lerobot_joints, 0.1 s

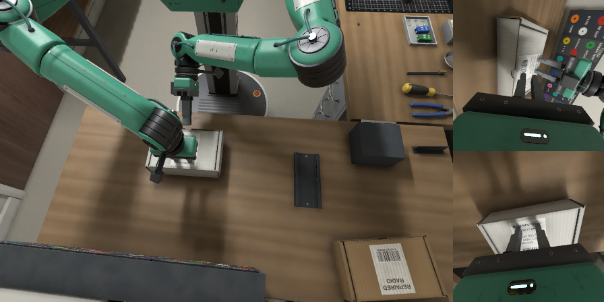R joints 98 12 -114 82 -75 70 64, 609 -8 78, -7 0 -100, 1 -100 0, 30. L joints 89 11 -115 125 27 -100 32, 500 -9 106, 82 1 -57, 57 0 82, 12. Torso joints 630. Base. Camera 857 179 752, -38 -9 -92, -10 99 -5
{"right_j1.pos": 98.2, "right_j2.pos": 12.3, "right_j3.pos": -114.5, "right_j4.pos": 82.4, "right_j5.pos": -74.5, "right_j6.pos": 70.5, "right_j7.pos": 64.2, "right_grip.pos": 27, "left_j1.pos": 89.2, "left_j2.pos": 10.6, "left_j3.pos": -114.9, "left_j4.pos": 124.9, "left_j5.pos": 26.7, "left_j6.pos": -100.1, "left_j7.pos": 32.1, "left_grip.pos": 11, "t1.pos": 629.7, "forward.pos": 0.0, "left.pos": 0.0, "turn_left.pos": 0.0}

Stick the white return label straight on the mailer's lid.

{"right_j1.pos": 99.2, "right_j2.pos": 13.0, "right_j3.pos": -114.3, "right_j4.pos": 85.0, "right_j5.pos": -74.3, "right_j6.pos": 70.7, "right_j7.pos": 66.0, "right_grip.pos": 27, "left_j1.pos": 90.7, "left_j2.pos": 16.0, "left_j3.pos": -116.5, "left_j4.pos": 130.0, "left_j5.pos": 25.4, "left_j6.pos": -99.5, "left_j7.pos": 32.4, "left_grip.pos": 11, "t1.pos": 630.2, "forward.pos": 0.0, "left.pos": 0.0, "turn_left.pos": 0.0}
